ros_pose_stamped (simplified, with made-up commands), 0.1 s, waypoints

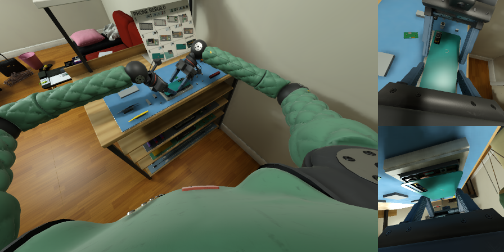R 714 -86 50, -32 70 -64, -91 -41 0, 74. L 698 -50 39, 28 -62 -74, -91 -41 0, 80. Base. Camera 130 -17 506, 54 -13 -83, -24 -97 0
right_pose: {position: {x: 0.7142, y: -0.0859, z: 0.0503}, orientation: {x: -0.761, y: 0.490, z: 0.358, w: 0.230}}
right_gripper: {position: 0.0742}
left_pose: {position: {x: 0.6982, y: -0.0496, z: 0.0391}, orientation: {x: 0.782, y: -0.506, z: 0.304, w: 0.197}}
left_gripper: {position: 0.0799}
base: {forward: 0.0000, left: 0.0000, turn_left: 0.000}

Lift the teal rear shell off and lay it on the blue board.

right_pose: {position: {x: 0.7143, y: -0.0860, z: 0.0502}, orientation: {x: -0.760, y: 0.495, z: 0.354, w: 0.228}}
right_gripper: {position: 0.0707}
left_pose: {position: {x: 0.6987, y: -0.0503, z: 0.0322}, orientation: {x: 0.785, y: -0.504, z: 0.301, w: 0.195}}
left_gripper: {position: 0.0963}
base: {forward: -0.0002, left: 0.0005, turn_left: -0.001}
